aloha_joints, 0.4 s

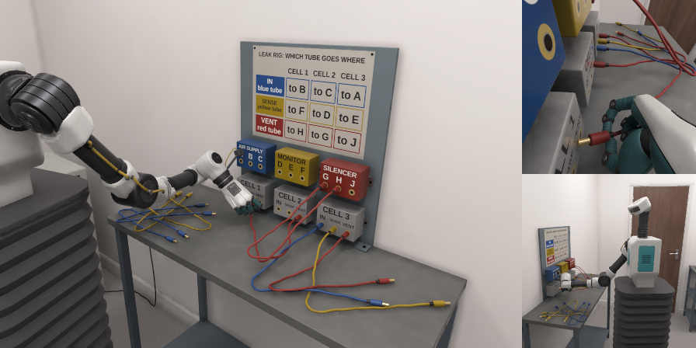R joints 33 4 53 -40 -82 137, 564 -399 40, 48 -21 -85, -53 -84 -9, 0, tips 14 39 104, 25 53 108, 7 45 63, -10 43 56, -22 42 51. Torso joints 442. Base. Camera -539 -893 636, 86 36 -36, 39 -92 1
[0.570, 0.063, 0.921, -0.694, -1.423, 2.393, 0.00, 0.014, 0.039, 0.104, 0.025, 0.053, 0.108, 0.007, 0.045, 0.063, -0.010, 0.043, 0.056, -0.022, 0.042, 0.051, 0.442, 0.000, 0.000, 0.000]

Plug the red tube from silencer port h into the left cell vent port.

[0.542, 0.063, 0.966, -0.706, -1.397, 2.422, 0.00, 0.019, 0.045, 0.102, 0.020, 0.046, 0.104, 0.007, 0.045, 0.063, -0.010, 0.043, 0.056, -0.021, 0.041, 0.051, 0.442, 0.000, 0.000, 0.000]
